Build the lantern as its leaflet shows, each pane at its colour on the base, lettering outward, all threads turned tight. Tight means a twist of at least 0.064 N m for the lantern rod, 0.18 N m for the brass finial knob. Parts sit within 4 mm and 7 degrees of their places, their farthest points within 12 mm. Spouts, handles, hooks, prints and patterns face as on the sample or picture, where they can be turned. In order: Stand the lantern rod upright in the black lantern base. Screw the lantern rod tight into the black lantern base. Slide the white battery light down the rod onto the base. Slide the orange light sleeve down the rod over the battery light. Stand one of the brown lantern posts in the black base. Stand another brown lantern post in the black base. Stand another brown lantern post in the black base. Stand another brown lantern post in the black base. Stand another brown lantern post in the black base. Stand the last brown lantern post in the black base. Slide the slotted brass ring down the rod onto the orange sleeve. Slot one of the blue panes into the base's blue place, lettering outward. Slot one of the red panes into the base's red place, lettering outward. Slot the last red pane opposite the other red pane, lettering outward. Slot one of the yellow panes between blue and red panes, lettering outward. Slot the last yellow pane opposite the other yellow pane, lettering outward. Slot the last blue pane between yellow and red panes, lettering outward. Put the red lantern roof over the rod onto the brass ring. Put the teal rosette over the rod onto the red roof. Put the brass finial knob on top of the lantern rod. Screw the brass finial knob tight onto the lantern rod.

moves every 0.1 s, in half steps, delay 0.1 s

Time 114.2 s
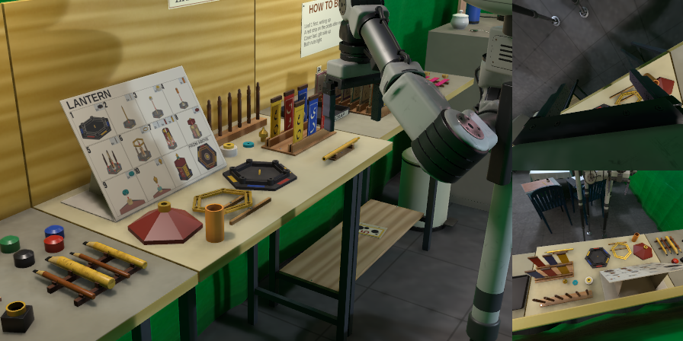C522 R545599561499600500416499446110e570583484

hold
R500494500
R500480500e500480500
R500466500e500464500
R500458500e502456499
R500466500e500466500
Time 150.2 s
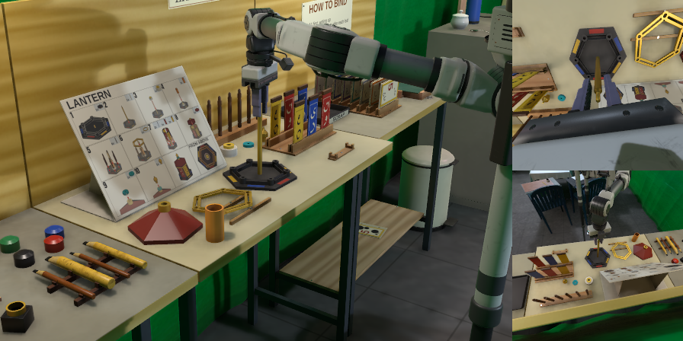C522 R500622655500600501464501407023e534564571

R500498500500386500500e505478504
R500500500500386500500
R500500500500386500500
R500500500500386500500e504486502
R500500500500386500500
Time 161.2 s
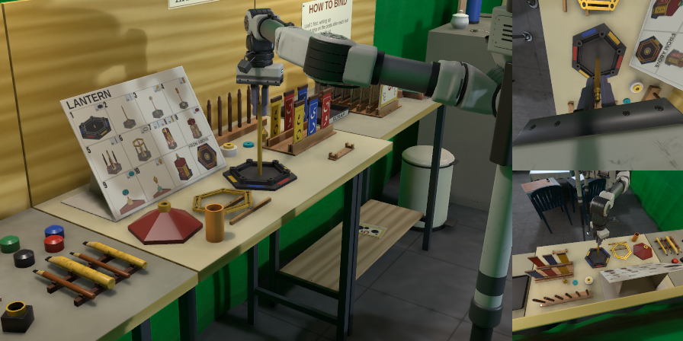C522 R500623655499600501406499533011e533569570

R501502502502616499500
R501502502502616499500
R500502500500616500500e498510501
R499502498500614500500
R497502500500616500500e500504500
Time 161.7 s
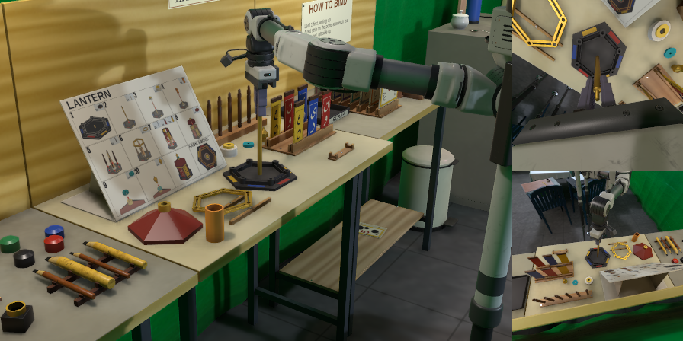C522 R500623655500600501480499598012e533571570

R498502501500616500500
R500502500500616500500e500504500
R501502502502616499500
R500502500502608499500e498506501
R501502502500570500500
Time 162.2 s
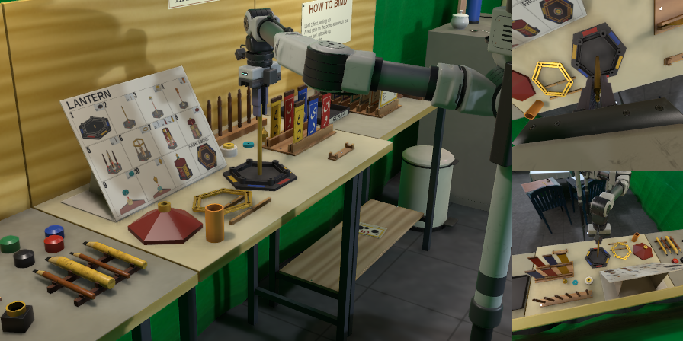C522 R500623655500600500573500569012e532573571

hold
R501502502502506499500
hold
hold
R500502500502500499528
hold
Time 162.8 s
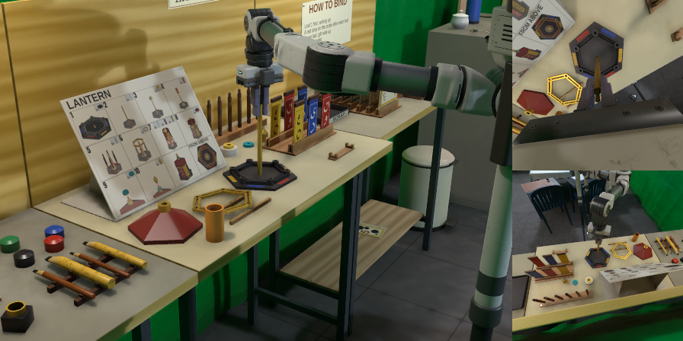C522 R500623655500600501586500551012e532573571

hold
hold
hold
hold
hold
hold
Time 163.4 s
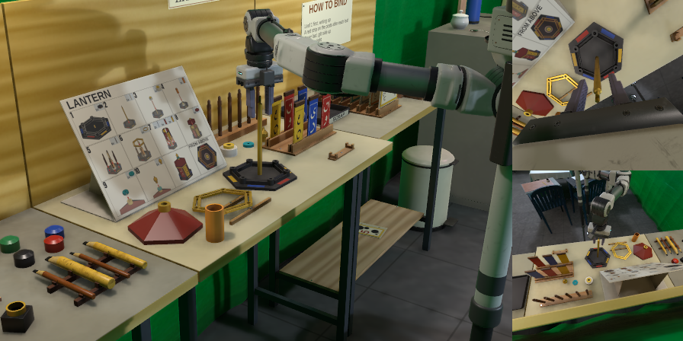C522 R500623655500600501586499551040e532573570

R500484500
R500464500
R501446502
R501440504e507466510
R495448516505494504500
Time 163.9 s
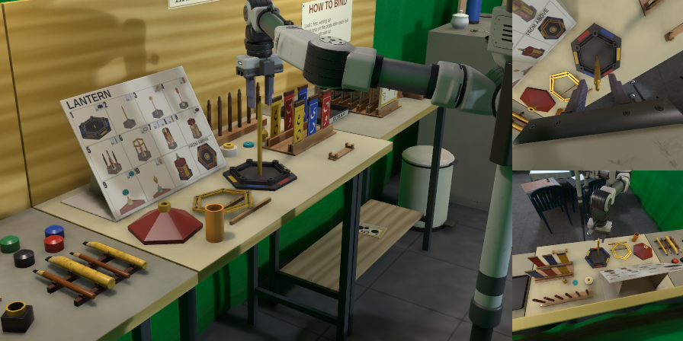C522 R500615655500600501586499551040e533571571

R482468533513486510536
R470508560523476518500
R460542580532468526500
R456564588533464530500e497536512
R455568586531464532500e500532520
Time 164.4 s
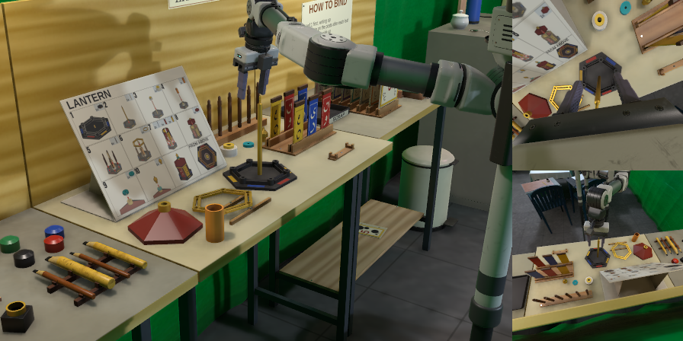C522 R493615669484597518575500566065e533570574

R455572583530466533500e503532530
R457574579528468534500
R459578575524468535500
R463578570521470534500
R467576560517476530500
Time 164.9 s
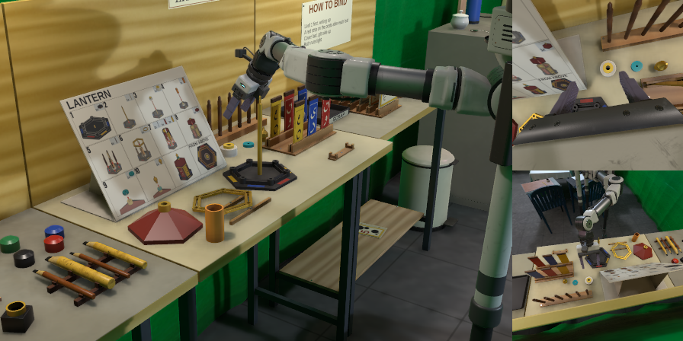C522 R482633690451582529551500586076e534579583

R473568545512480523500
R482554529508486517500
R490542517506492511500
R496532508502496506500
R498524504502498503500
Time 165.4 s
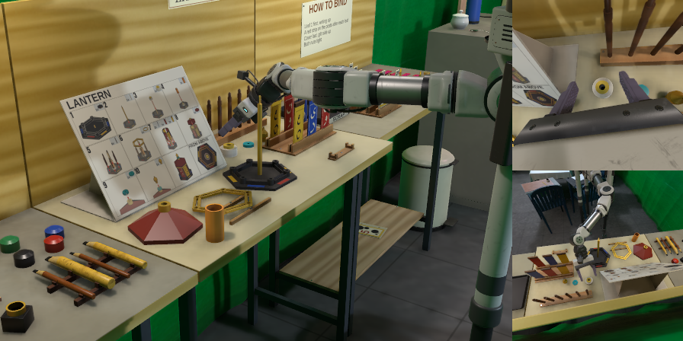C522 R477648698436571528539499592076e539590596

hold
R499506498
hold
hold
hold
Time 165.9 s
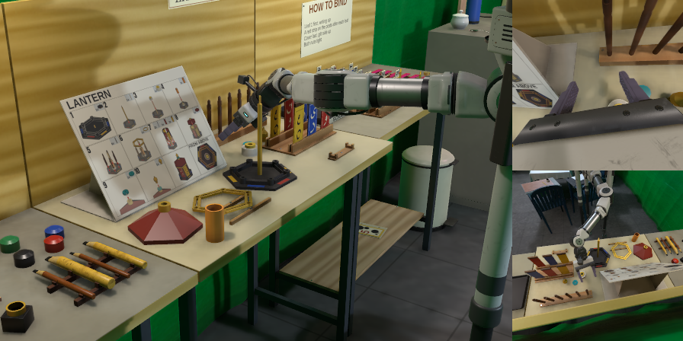C522 R477650699435570528539499592076e540592597

hold
R510492503500506500500
R522486503500516500488
R542486506500528500500e482480459
R556490508500538500500
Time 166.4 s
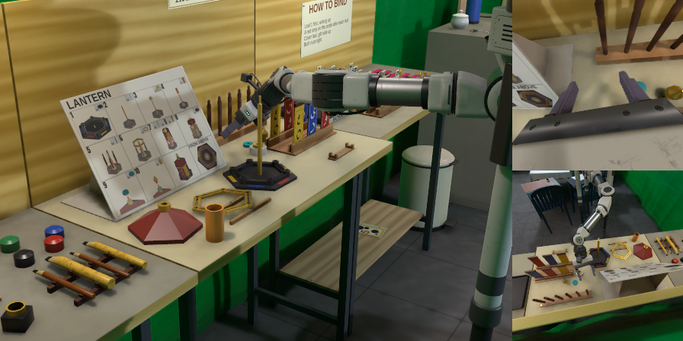C522 R480648699437570533546499589076e539591594

R553496508497536500500
R541502505499528498500
R528508504500520500500
R518510501500512500500
R511506502500506500500
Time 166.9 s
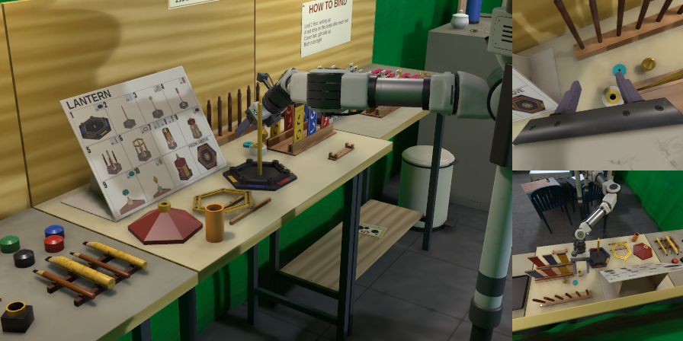C522 R491648701447570548567500574064e535589585

R504502502
hold
hold
hold
R500484497
R502464496500500497500
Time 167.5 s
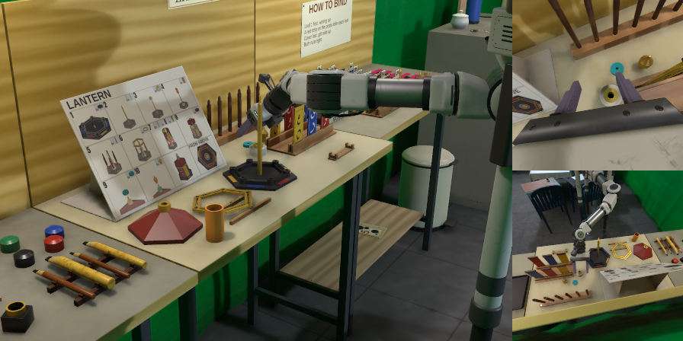C522 R492649701448570548568500573064e535589585

R508438491508492487500
R514424485518480477500
R517428480530464463500e490482463
R520444477537448450500
R522456476541440442500
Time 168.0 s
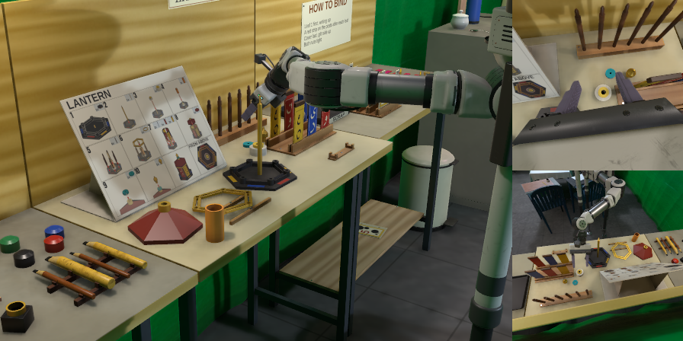C522 R495632697454573551551475582064e533584579

R525462474540440440512
R529464468539440439500
R532466466535440436500e496522461
R534470465531440434500e498524464
R535474464528440434500e499526466
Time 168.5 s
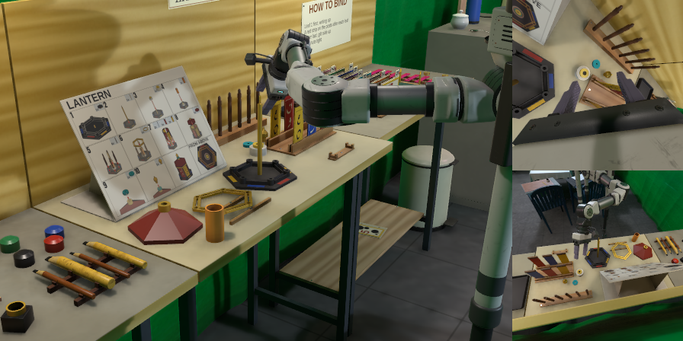C522 R502623689467577555479438575074e532590568

R536478461526440431500e501532464
R537480460523440430500e502532466
R539482459517440430500e503530468
R541484457515440429500
R541486457511440427500
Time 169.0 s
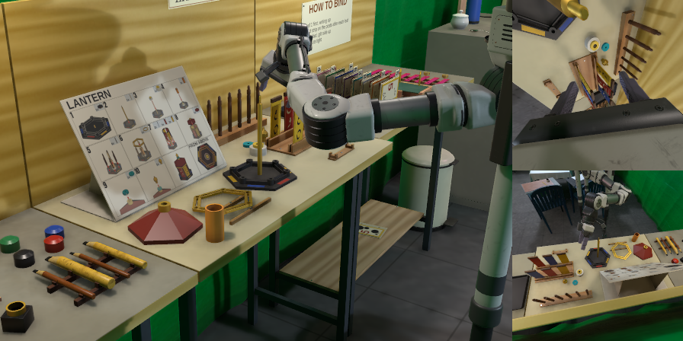C522 R512617678487580559414461533076e532598559

R539488456506440428500
R541490457502442426500e507526472
R541492457498442427500
R541494457495440426500
R539494459491440427500
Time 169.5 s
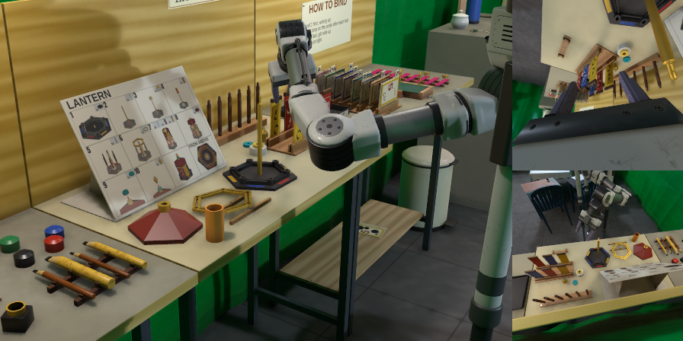C522 R523614667508580560405524481076e534606552

R537496460486440428500e509520476
R535496459485440429500e508514474
R534496462482440429500e510518473
R533498463477442430500e509518476
R530500467474442432500e507510480
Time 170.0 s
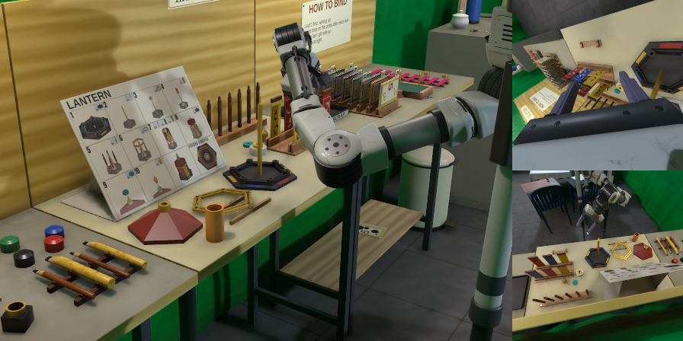C522 R532613656526576559460565435076e536612545

R527500470470440433500e508510477
R524500472468440434500e506504478
R519500476467440435500
R516500481465438439500
R514500485464438442500
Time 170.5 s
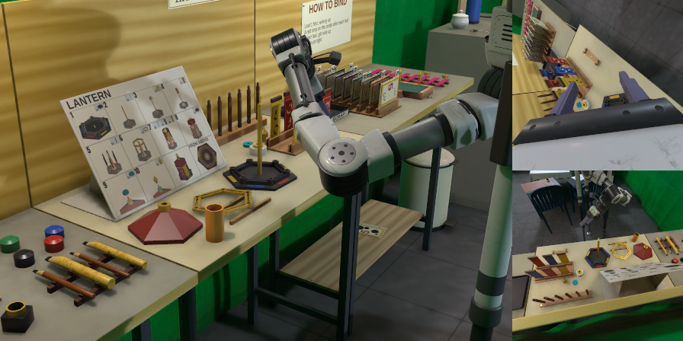C522 R538613649539572557537544418076e538614539

R510500490466444448500
R505500494471452457500e499488488
R502500496478466471500e497484490
R502500499487480482500
R500500500494490492500
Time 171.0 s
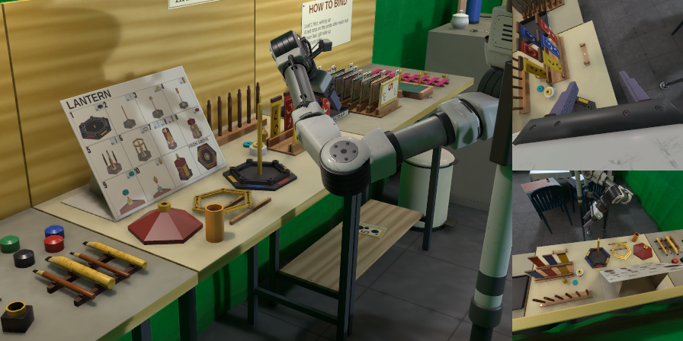C522 R540613647543571556578503437076e538612535

hold
R500500500500500500500
hold
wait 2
B507500500
B518501500
